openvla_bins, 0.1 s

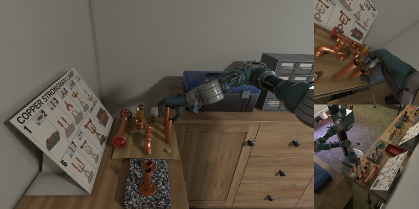R 44 51 798, -25 71 66, -84 -49 21, 38, tips 15 21 124, 24 74 125, 6 74 125, -10 40 66, -22 39 60. Base. Camera 1327, 3 -88 -46

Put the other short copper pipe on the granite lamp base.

129 134 131 128 129 128 89 128 130 128 128 127 128 128 127 128 128 128 128 128 128 128 128 128 128
